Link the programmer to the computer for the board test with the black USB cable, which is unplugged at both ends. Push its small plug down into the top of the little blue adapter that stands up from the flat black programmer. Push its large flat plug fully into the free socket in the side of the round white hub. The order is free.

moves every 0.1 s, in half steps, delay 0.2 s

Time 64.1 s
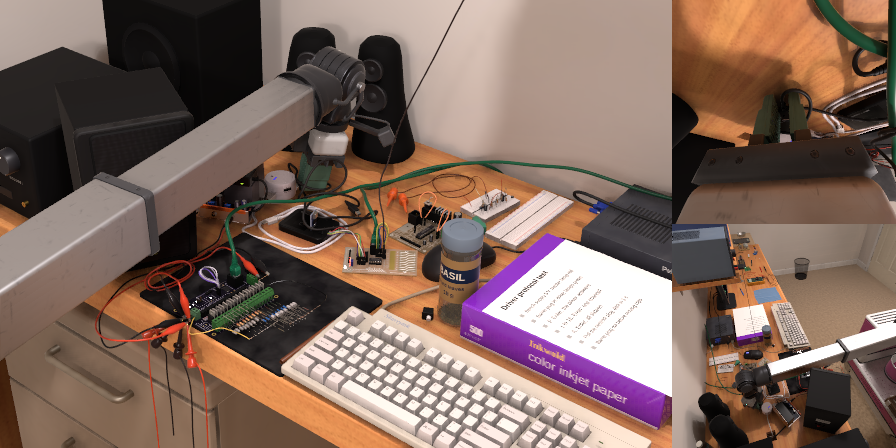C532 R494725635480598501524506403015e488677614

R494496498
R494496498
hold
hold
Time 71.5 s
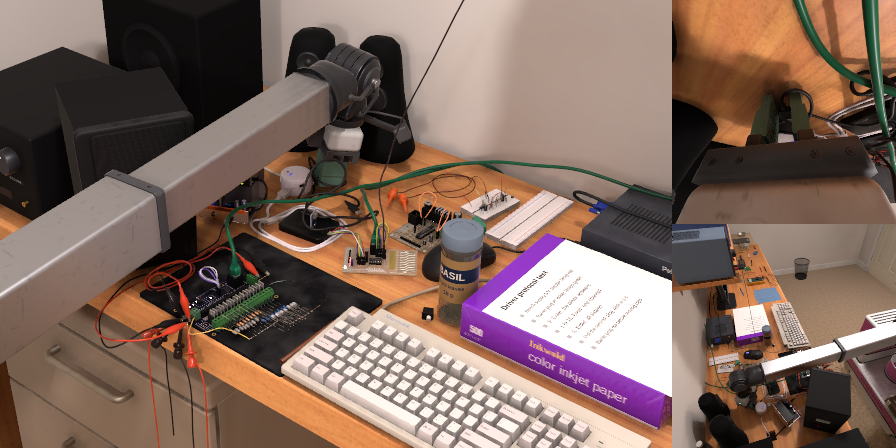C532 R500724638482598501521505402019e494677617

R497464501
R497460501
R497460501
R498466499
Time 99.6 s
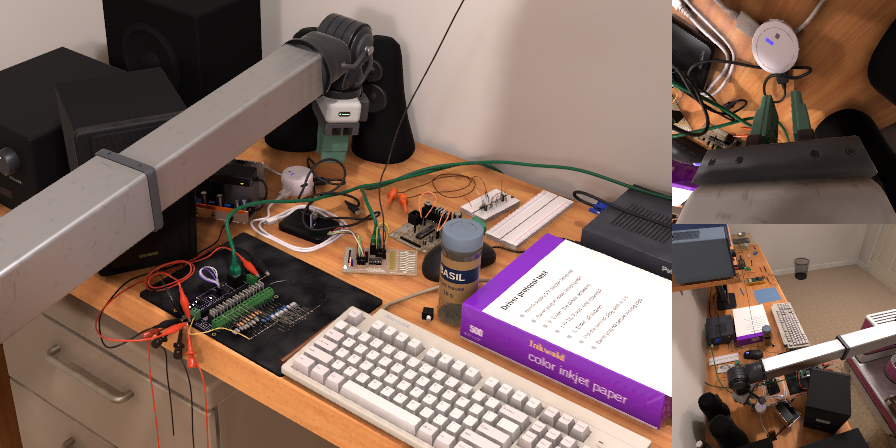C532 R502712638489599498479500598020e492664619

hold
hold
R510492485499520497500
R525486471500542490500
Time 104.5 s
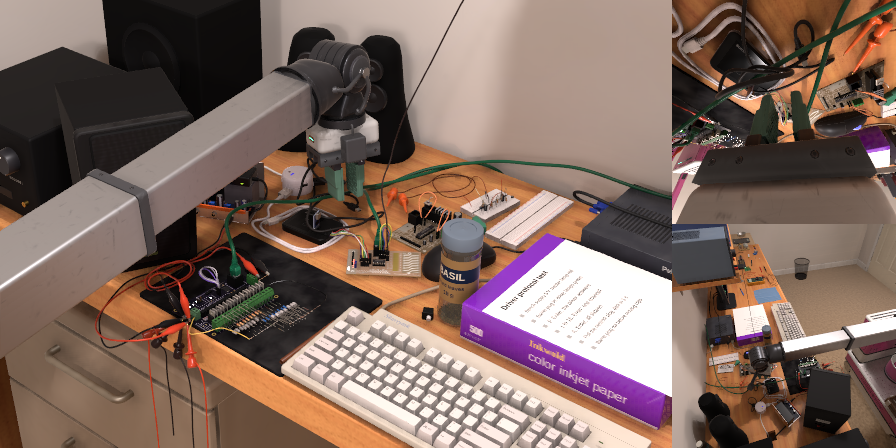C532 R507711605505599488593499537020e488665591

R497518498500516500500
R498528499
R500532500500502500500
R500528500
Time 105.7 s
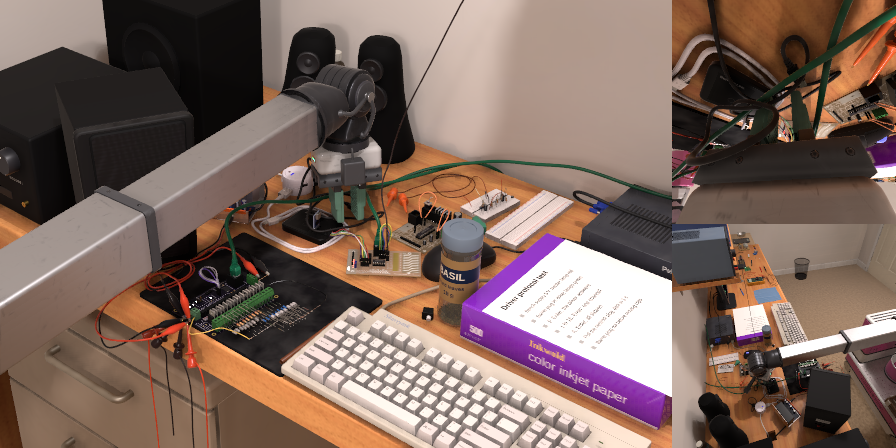C532 R508721606503599486597500524019e491674594

R511494512500478500500
R509494511500478500500
R506496509500480500500
R505496506500486500500
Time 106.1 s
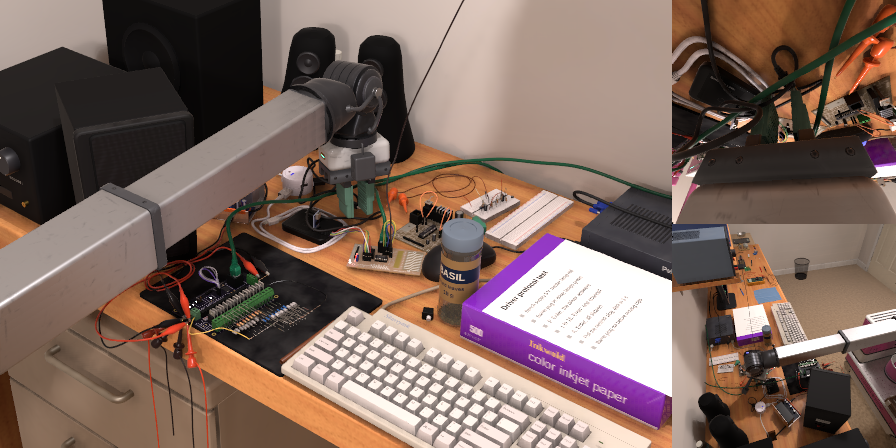C532 R511720609505599487593500536019e493673596

R503496502500492500500
hold
hold
hold
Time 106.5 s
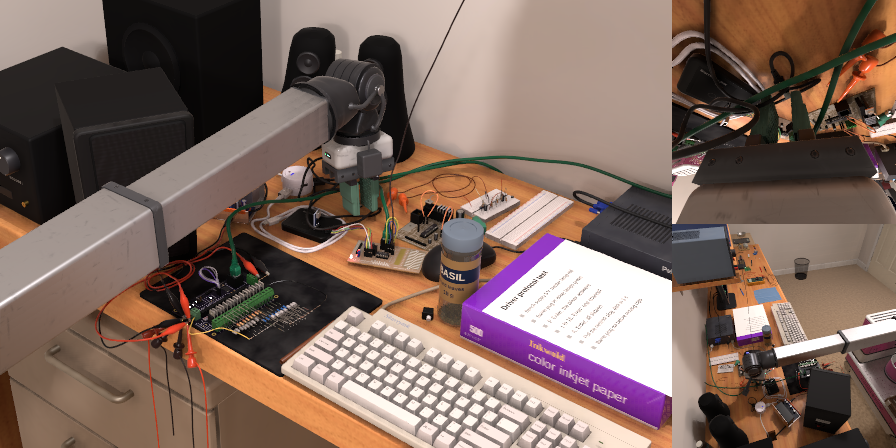C532 R513721610506599487590501544019e494673597

R498496503501494498500
R499498504501488498500
R499500504500484500500
R499502504500482500500
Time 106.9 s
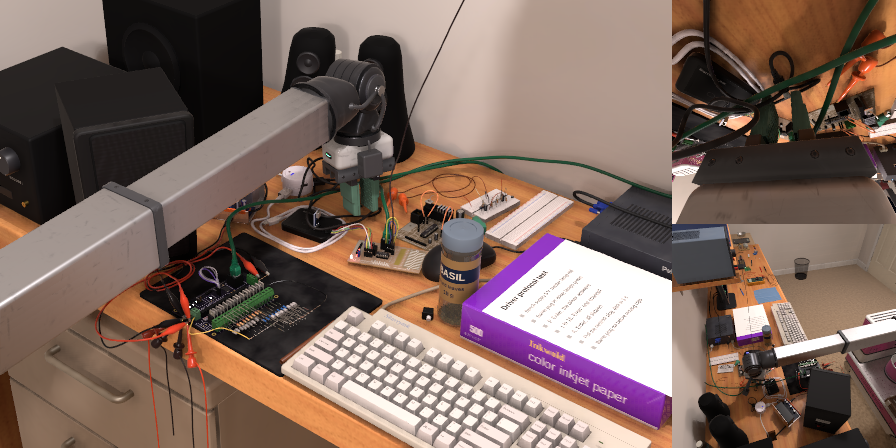C532 R513721610507599488588500547019e493673597

R498500506500484500500
R499498504500488500500
hold
hold
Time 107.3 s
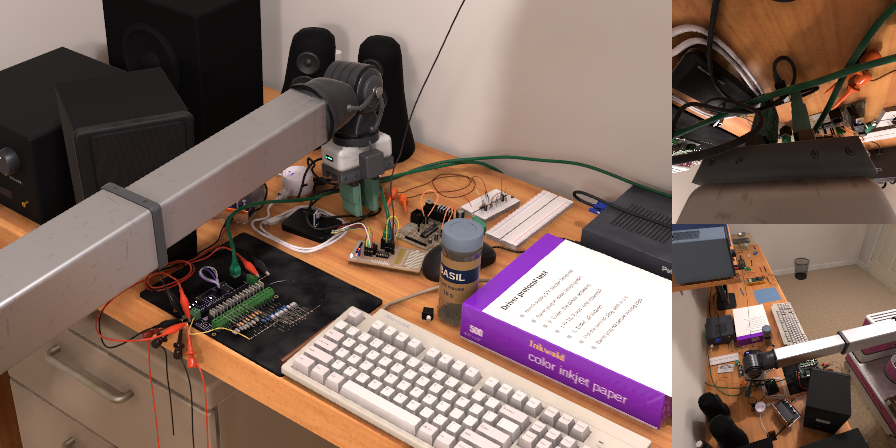C532 R513721611508599488583500556019e493674597

R498496499500498500500
hold
hold
hold
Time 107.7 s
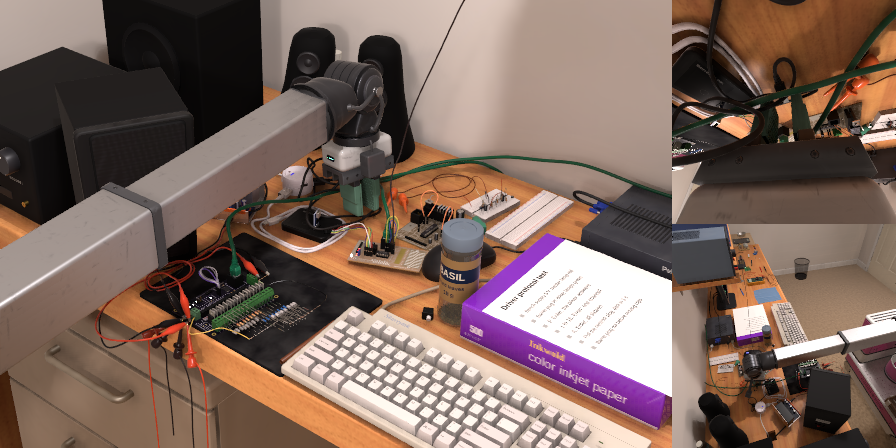C532 R513722611508599488581500558019e493674597

R497498501
R496500502
R497502505500498500500
R498502503
R498500503
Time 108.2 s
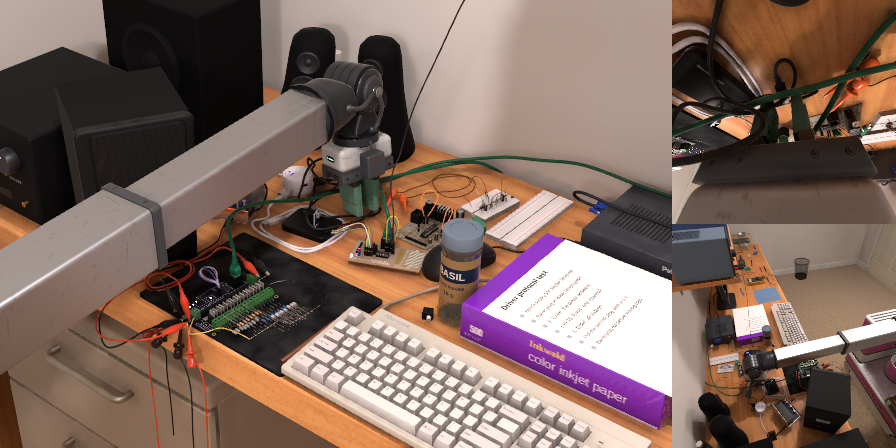C532 R513722612508599489581500558019e493675598

hold
R497498501500498500497
hold
R498498499501500498497
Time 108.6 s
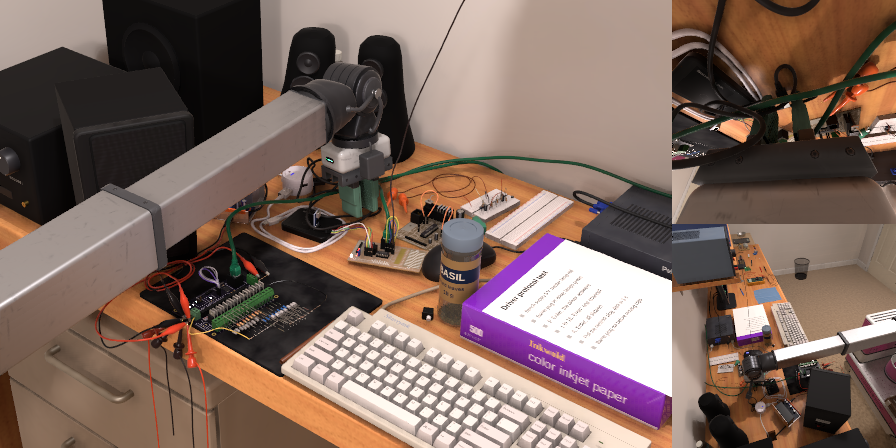C532 R513723612508599489581500559019e493675598

hold
R498496499498500499497
hold
R499496502500500500497
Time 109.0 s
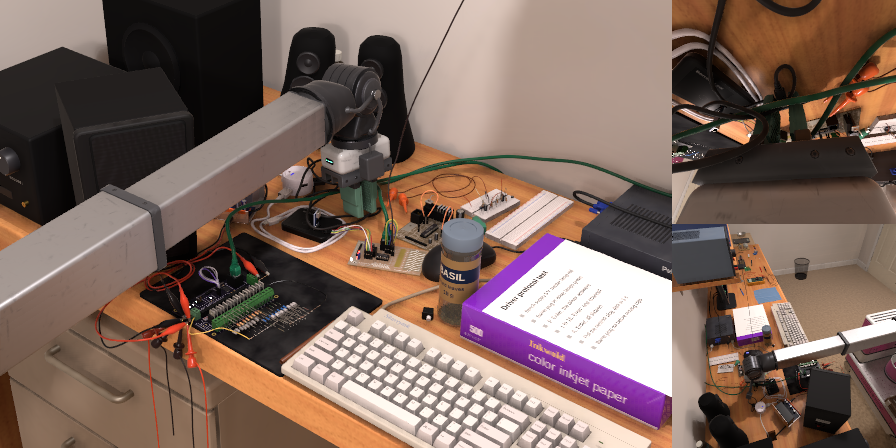C532 R513723612509599489581500559012e492676598

hold
hold
hold
R495492489
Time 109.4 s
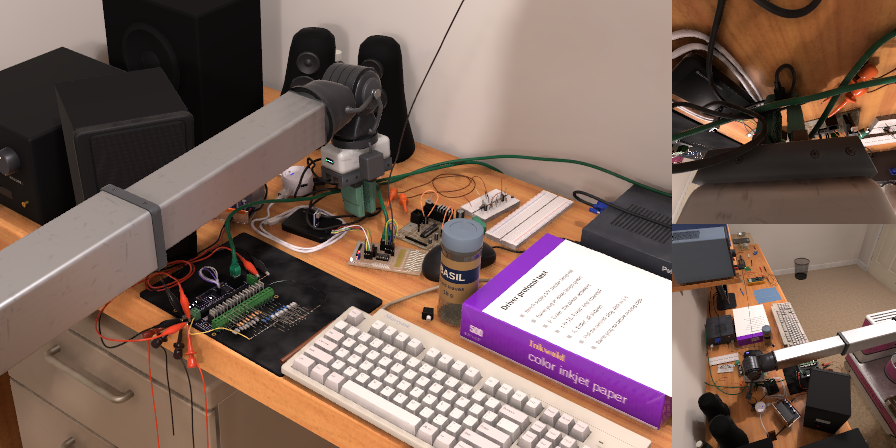C532 R513723613508599489580500559011e493676598

R495490479498500499496
R491486470497498498508
R490486469495498494500
R487482467493494493500
R487480467490490490500
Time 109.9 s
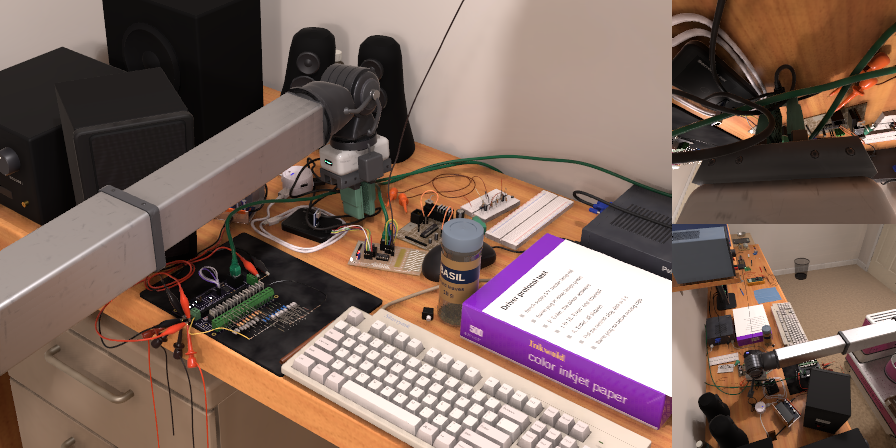C532 R512722608510599487580500560011e491674594

R488478468487486491500
R487478469487484491500
R486474474488480489500
R484470477489476488500
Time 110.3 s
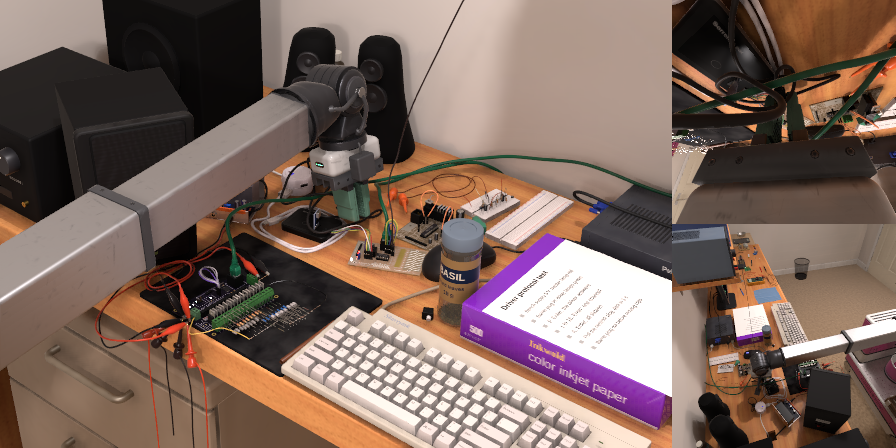C532 R510719602517597481575500566011e485672591

R481472485489476488500
R479478488489478488500
R478484493492480490500
R483490493495484494500
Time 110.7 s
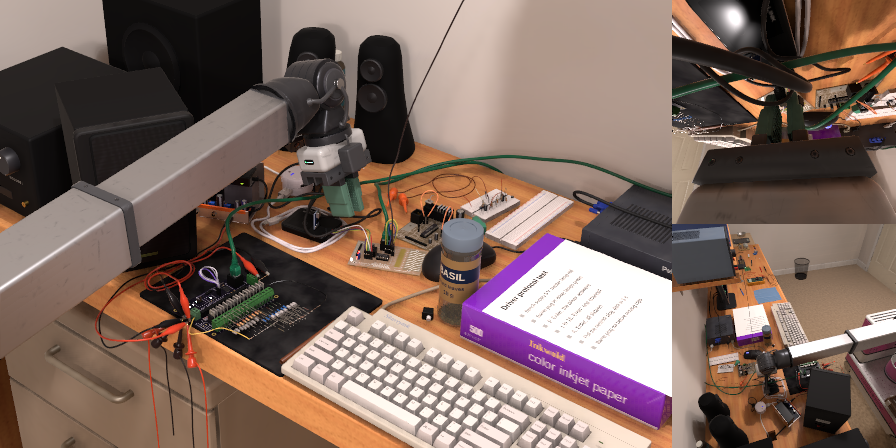C532 R507714598528593477564500577011e477670589

R489494495
R494496498498498499500
R498496499
hold
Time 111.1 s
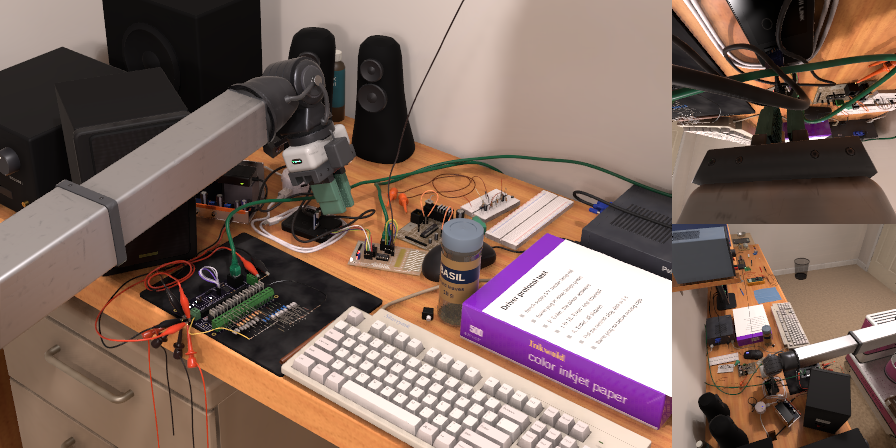C532 R504713597533591477557500582011e473670588

hold
R497500501
R497502501
R496506502501500498500
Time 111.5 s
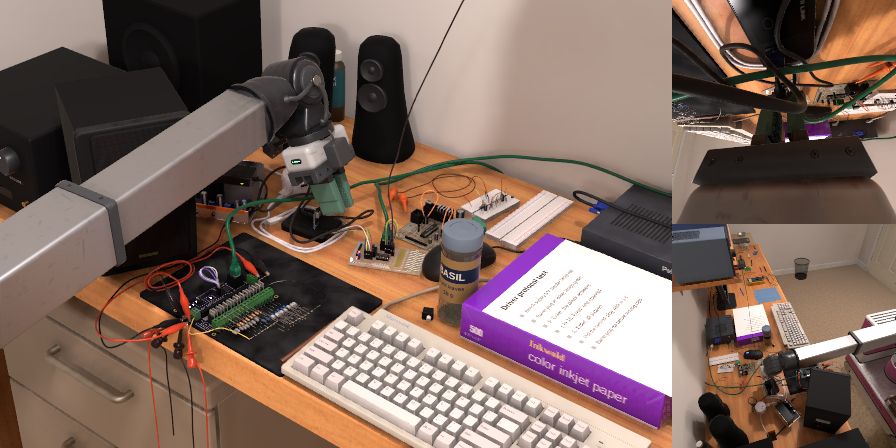C532 R504713597534591477557500582011e473670588

R497508501
R498510499
R500508500
R500508500
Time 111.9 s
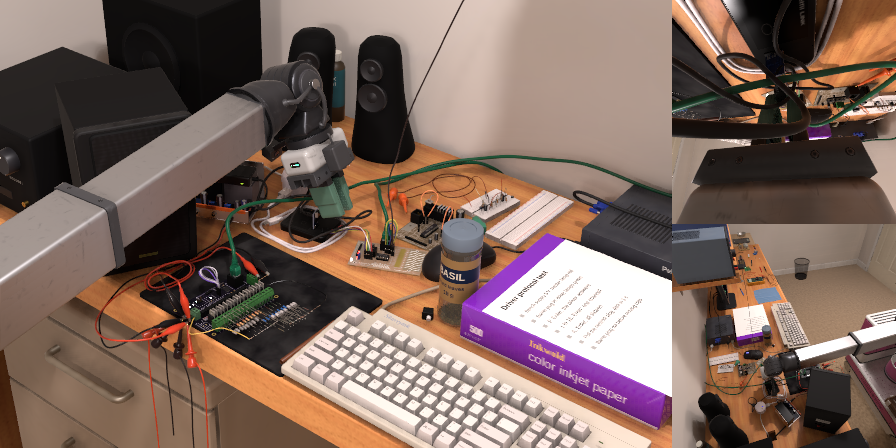C532 R504715597534591477557499582011e472672588

R497508501
R496508499
R494506501
R496504502
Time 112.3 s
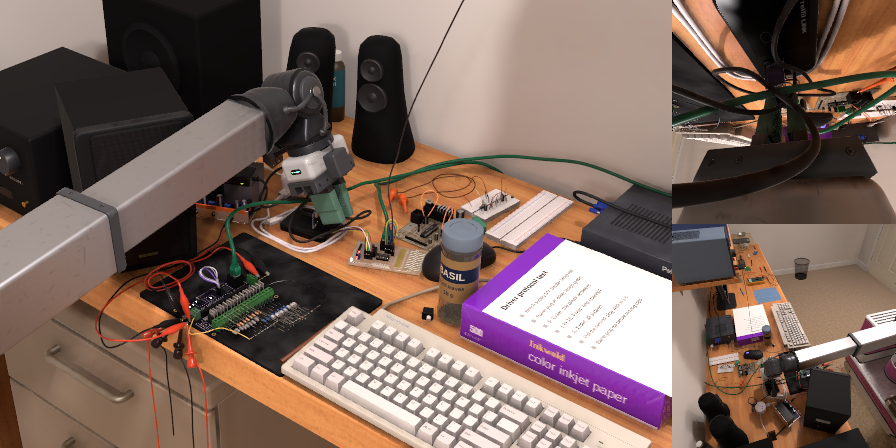C532 R504718597534591477557499582011e472674588

R496502502
hold
hold
hold
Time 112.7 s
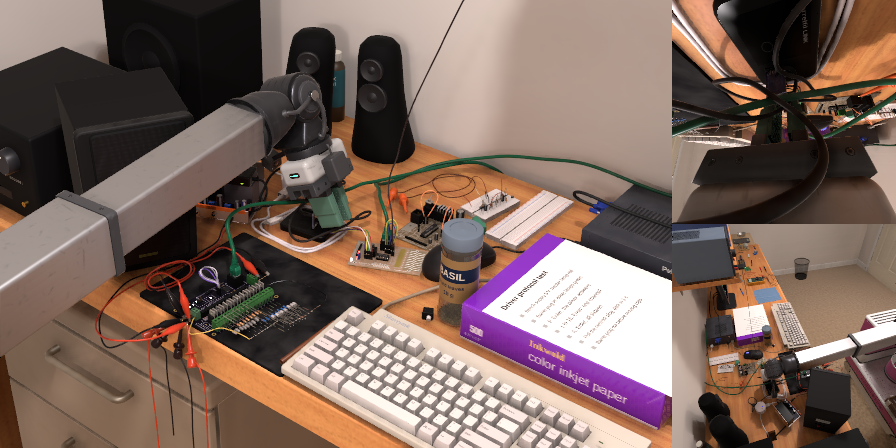C532 R503719597534591477557499582011e472675588

R499494497
R502488497
R502482497
R502478497
R498476499
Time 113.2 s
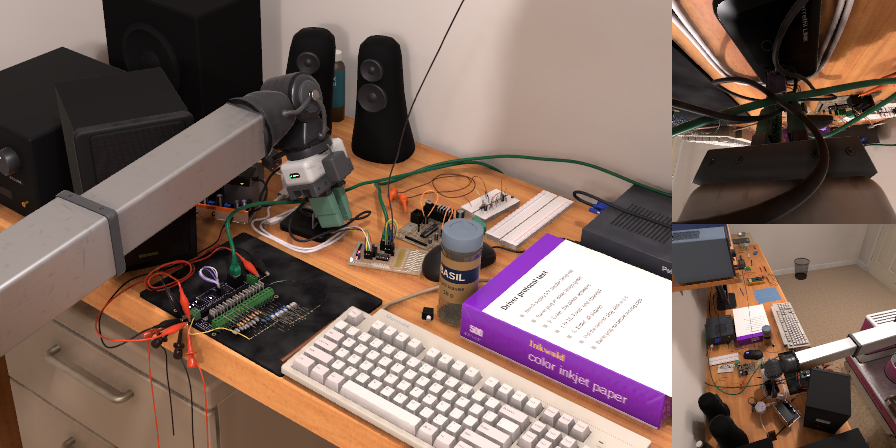C532 R504718597534591477557499582011e472674588

R497476501
R496478502
R497484501
R496490499
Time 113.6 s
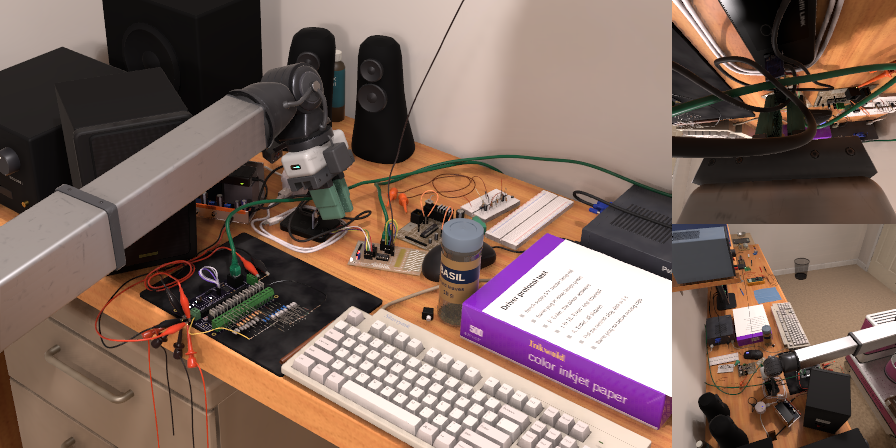C532 R504714597534591477557499582011e472671588

hold
hold
hold
R496498502500498500500
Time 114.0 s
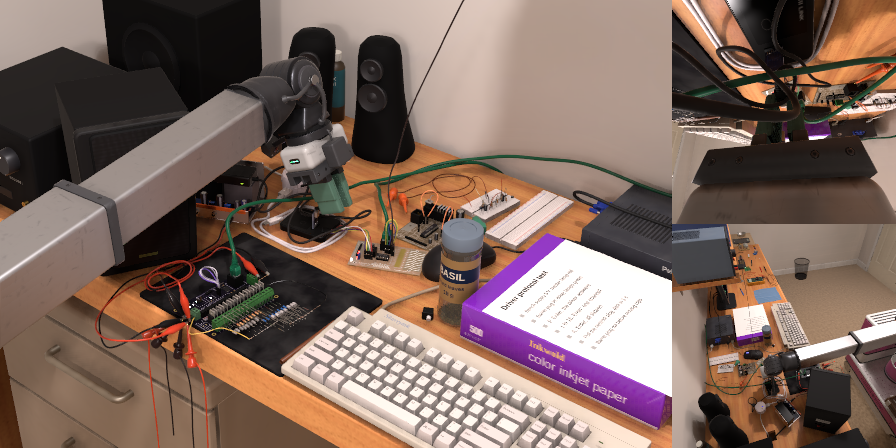C532 R504713597534591477557499582011e472670588

R495500504502496501500
R494502505502494501500
R495504504501496503500
R496508502
R500510500502498501500
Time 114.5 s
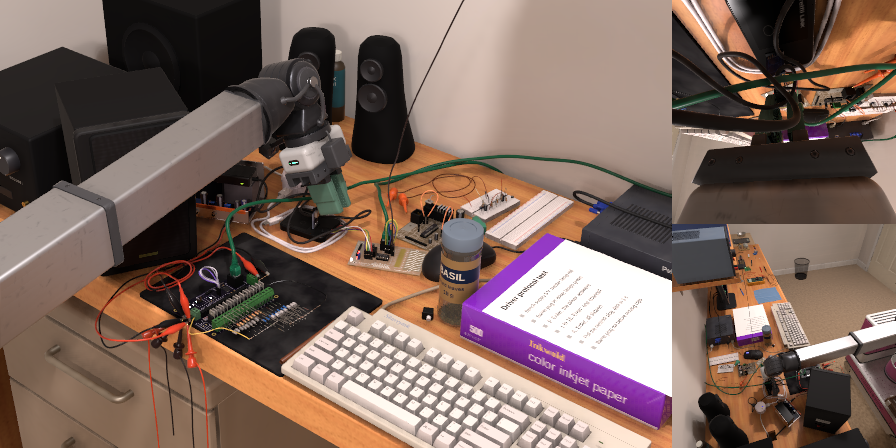C532 R503714598534592478555500584011e471671588

R498510499
R498510499
R497510501
R497508501
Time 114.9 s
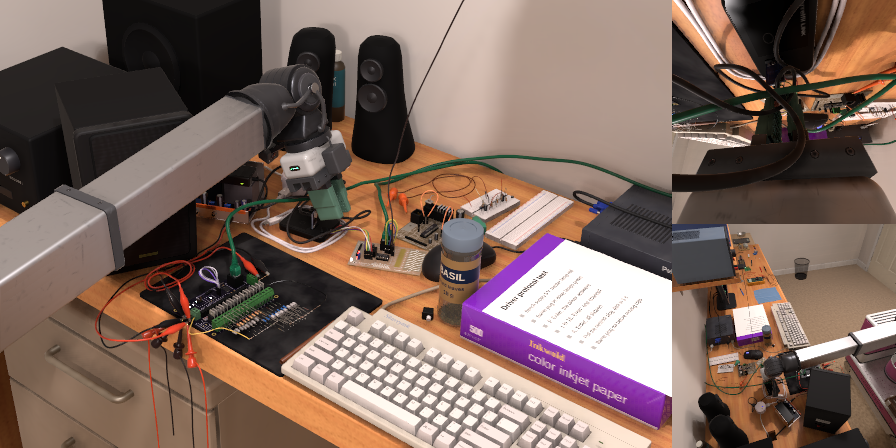C532 R503716598533592480554499584011e472673588

R494506501
R494504501
hold
R497500501
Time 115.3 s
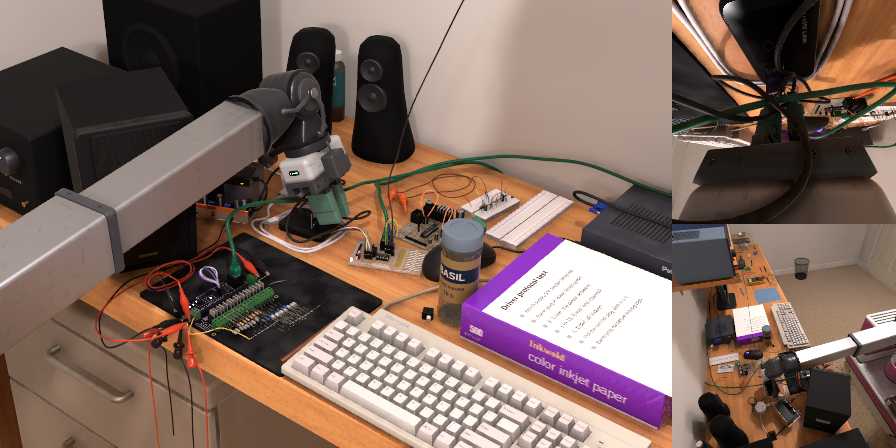C532 R503718598533592479554499584011e471674588

hold
hold
hold
R505494496500500500490
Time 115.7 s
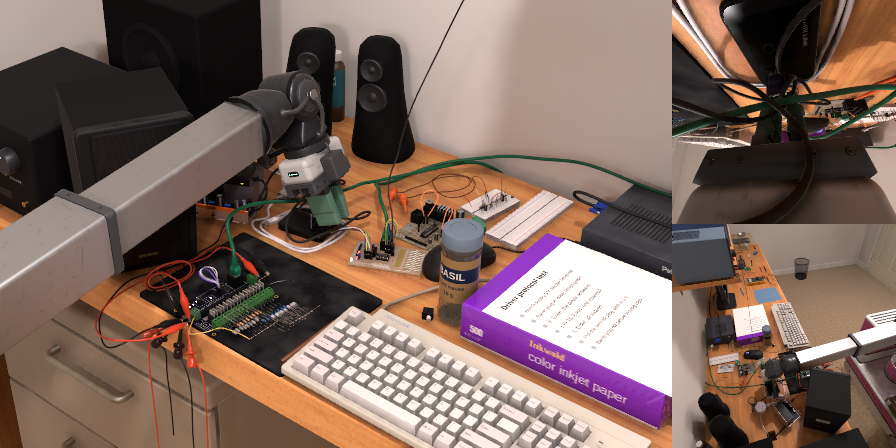C532 R503718598533592479554499584011e471675588

R511492491502500504500
R518488488508498510500
R518484488512496518500
R512484493515494525500
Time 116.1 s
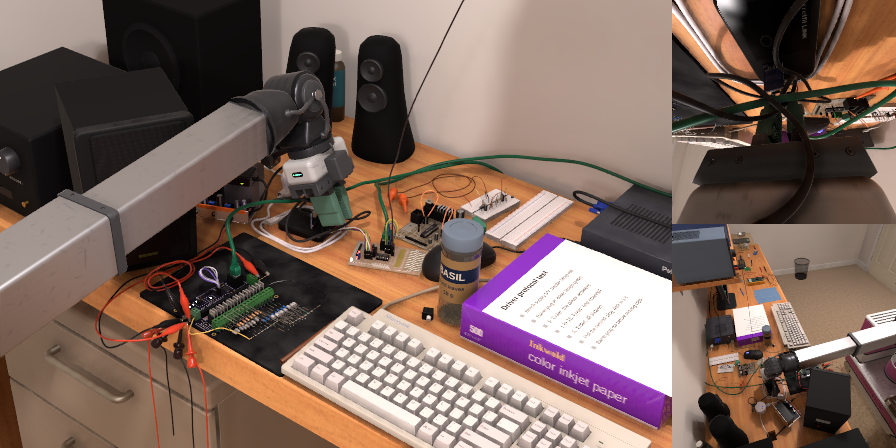C532 R505718597530593481553499585010e475673586

R504484498517494531500
R499486502519492532500
R495486504519492532500
R488488507519492532500
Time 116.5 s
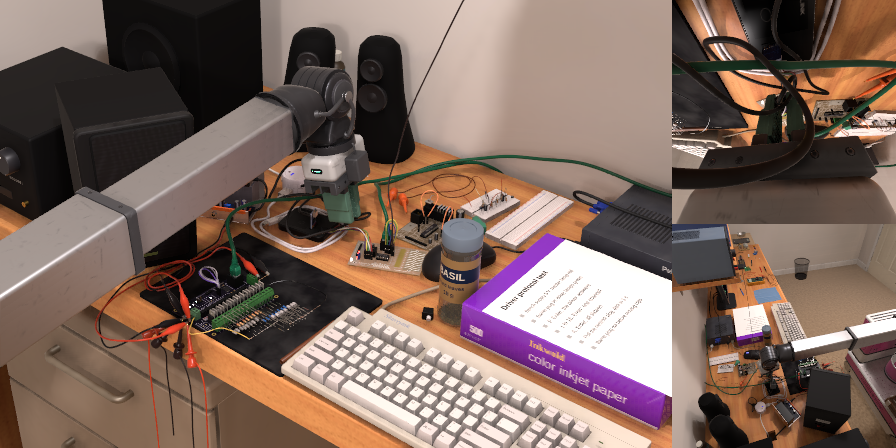C532 R507715596512599493550500587010e485669580

R485488507518492534500
R479490513518490534500
R475492515518490534500
R475496515516492533500
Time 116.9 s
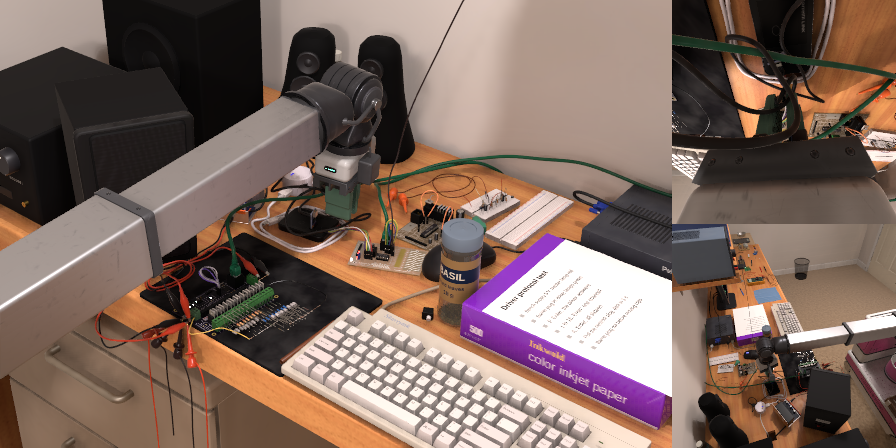C532 R504714598488599506544500590010e493667576

R478500511515494532500
R482504509514496526500
R487506505510498521500
hold
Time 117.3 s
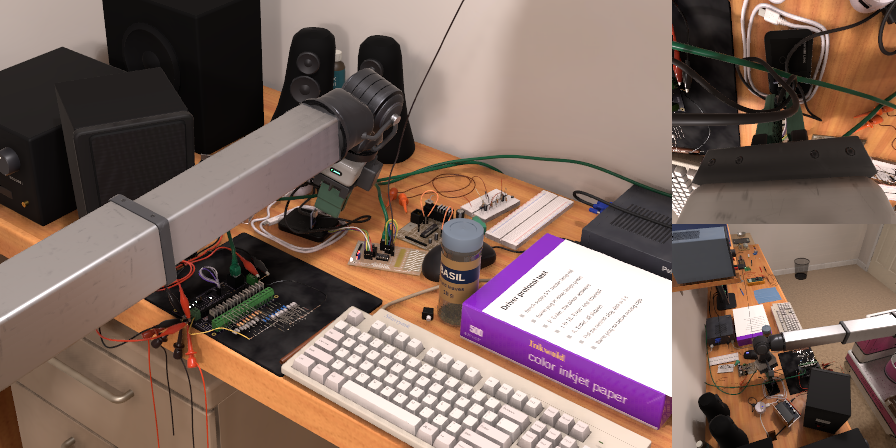C532 R500714601467593515540499592010e499670575

hold
hold
R498496499
hold
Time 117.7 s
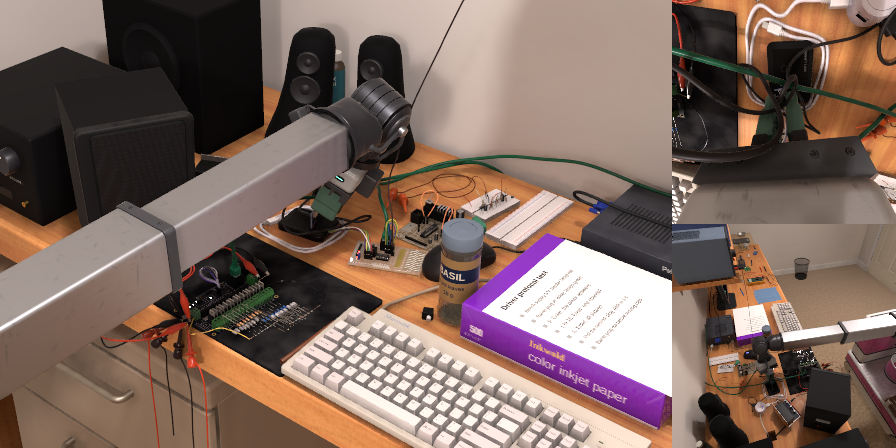C532 R499715601462591517540500592010e500672574

R497496501498500499500
R496498499492498497500
R494498501486498493500
R493498503482496490500
R493496503482496490500
R493496500486496493500
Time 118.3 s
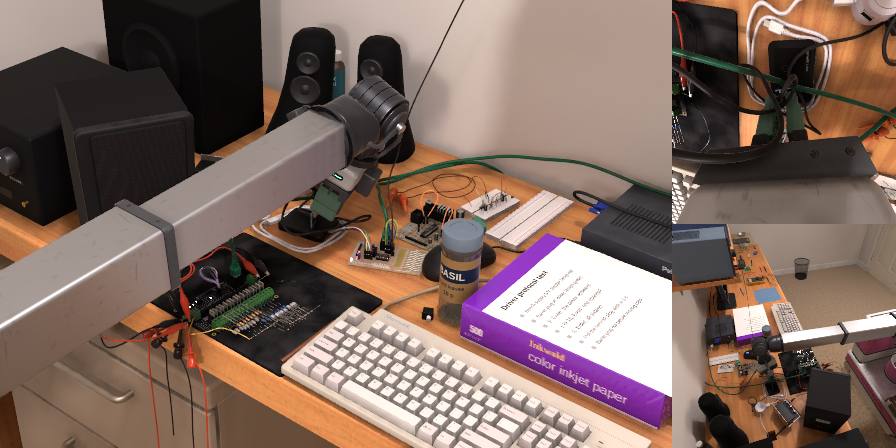C532 R499716601465593510539504592010e498671578

R496498499489498495500
hold
hold
R498498499
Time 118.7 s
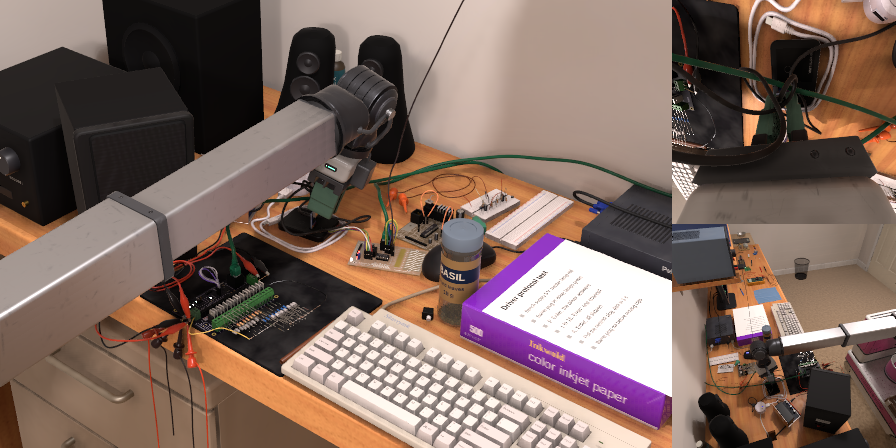C532 R498716601469595501537511592010e496671582

R498500499
R497500501
hold
R496500502
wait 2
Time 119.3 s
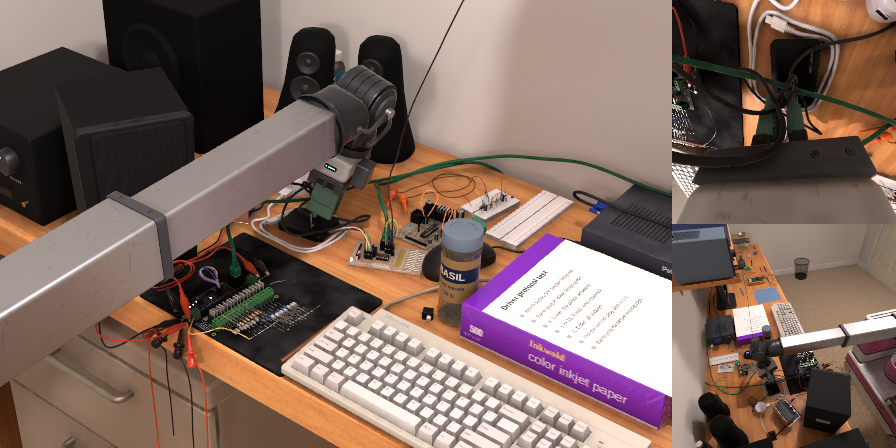C532 R498716601469595501537511592010e496671582

R496502502503500499500
R498502503505500503500
R498502503507500507500
R497504501510500510500
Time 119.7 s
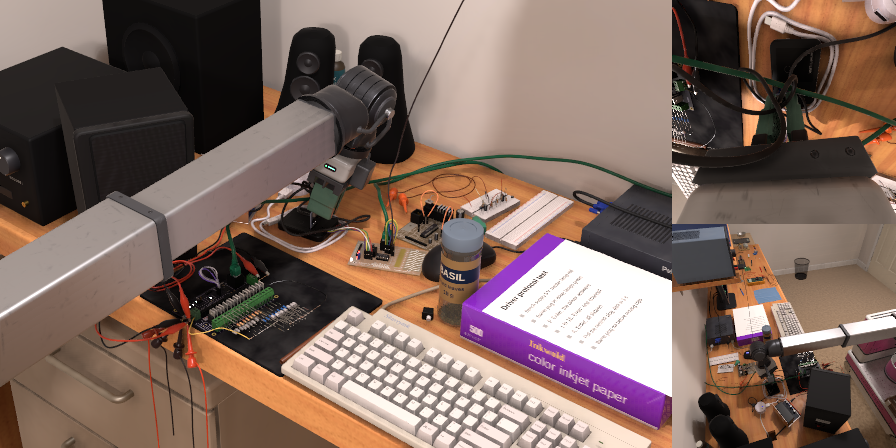C532 R498716602468595502537510592010e496671582

R497504501512500511500
R497504501512500511500
R497504501510500510500
R497506501510502510500
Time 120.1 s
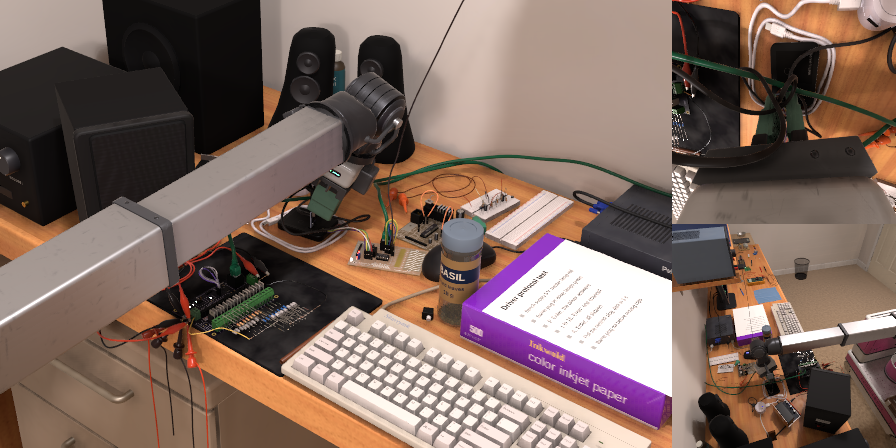C532 R498716602461592509536506593010e500673579

R497506501509502508500
R497506501509500508500
R497506501508500506500
R497506501507500505500
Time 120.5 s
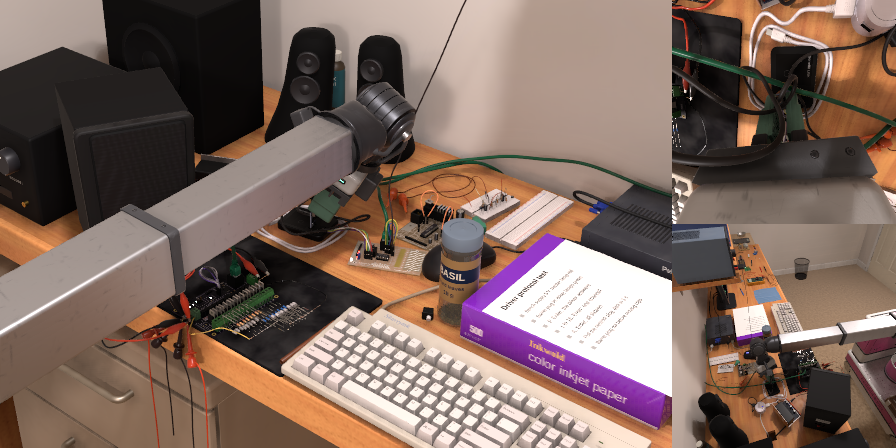C532 R498717602454588515536503593010e502675576

R497506501503500502500
hold
R497506501
hold
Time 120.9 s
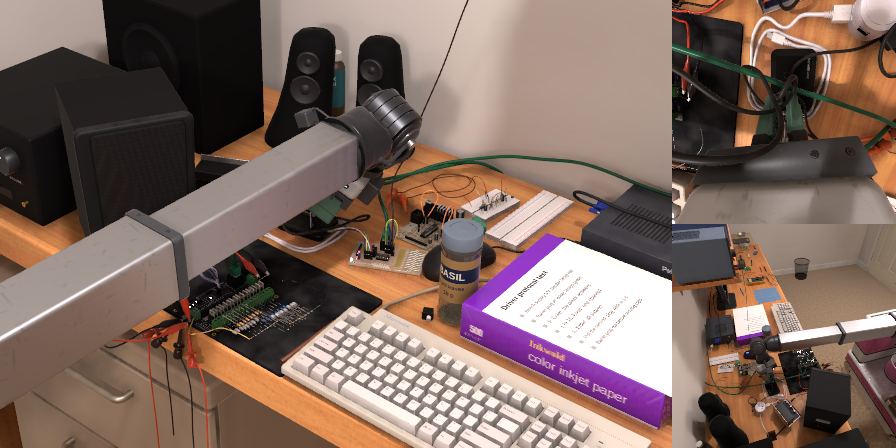C532 R498717602452586518536501593010e504676575

hold
R497502501
R497500501
R497496501494500491500
R497494501487500484500
R497492501481498478500
R497492501478498475500
R496492502478498475500
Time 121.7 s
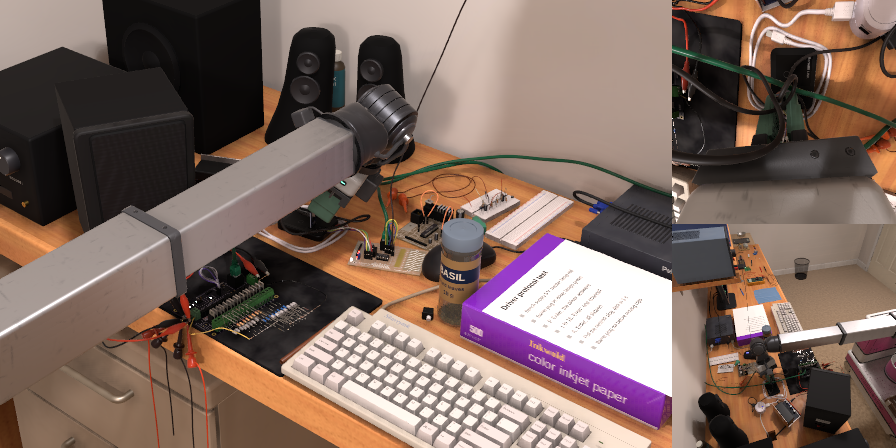C532 R498716602458590513536504593010e500673578

R497492501478498475500
R497492501482498480500
R497492501486500485500
R497496501
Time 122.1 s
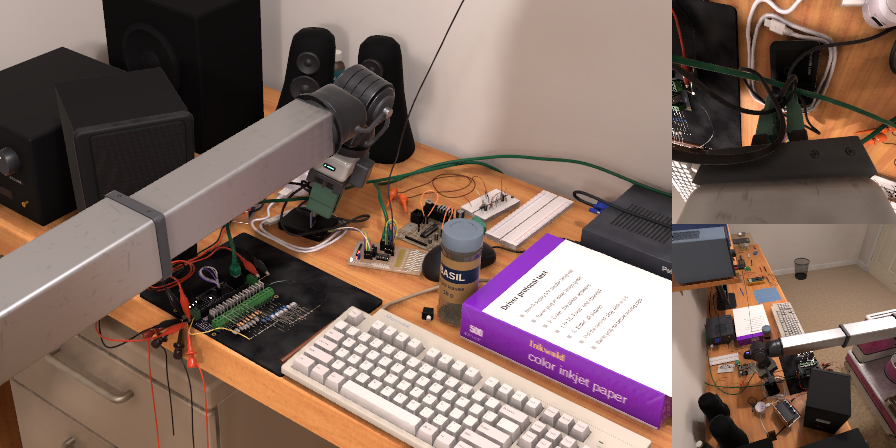C532 R498716602474597498536511593010e493670584

hold
R500500500
hold
hold
